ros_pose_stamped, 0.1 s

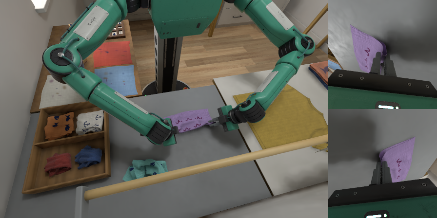R 558 -150 32, -27 41 -87, -95 0 30, 2. L 555 53 33, -28 -43 -86, 95 1 -31, 9. Base. Camera 826 -283 719, -50 15 -85, 24 97 3
right_pose: {position: {x: 0.5581, y: -0.1502, z: 0.0315}, orientation: {x: -0.659, y: 0.707, z: 0.253, w: 0.043}}
right_gripper: {position: 0.0022}
left_pose: {position: {x: 0.5549, y: 0.0530, z: 0.0327}, orientation: {x: 0.655, y: 0.708, z: -0.260, w: 0.044}}
left_gripper: {position: 0.0094}
base: {forward: 0.0000, left: 0.0000, turn_left: 0.000}

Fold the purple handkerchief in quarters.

right_pose: {position: {x: 0.5704, y: -0.1506, z: 0.0259}, orientation: {x: -0.655, y: 0.707, z: 0.265, w: 0.030}}
right_gripper: {position: 0.0003}
left_pose: {position: {x: 0.5673, y: 0.0526, z: 0.0265}, orientation: {x: 0.651, y: 0.708, z: -0.272, w: 0.031}}
left_gripper: {position: 0.0010}
